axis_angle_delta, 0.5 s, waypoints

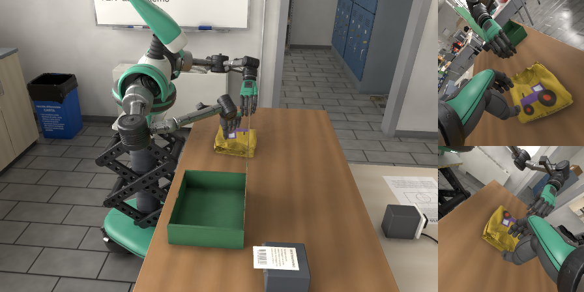R 401 -216 928, 0 17 -98, 6 98 17, 42, tips 15 19 124, 21 75 125, 4 76 125, -13 76 122, -28 78 109. L 467 -25 939, 1 -7 -100, 5 100 -7, 46, tips 15 -16 124, 21 -78 125, 4 -78 125, -13 -78 122, -28 -80 110. Base. Camera 482 -1511 1597, -7 87 -49, 100 9 1

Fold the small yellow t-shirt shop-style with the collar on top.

right position: 1.9 -3.5 0.3; rotation: -0.83 0.01 -0.56 3.0; gripper: 4.4; thumb: -0.1 -0.1 0.0; index: 0.0 0.0 0.0; middle: 0.0 0.0 0.0; ring: 0.0 0.0 0.0; little: 0.0 0.1 0.0
left position: -2.5 11.4 0.3; rotation: -0.96 0.08 -0.28 3.9; gripper: 4.9; thumb: 0.1 0.2 0.0; index: 0.0 -0.2 0.0; middle: 0.0 -0.1 0.0; ring: 0.0 -0.2 0.0; little: 0.1 -0.2 0.0
base: 0.0 0.0 0.0
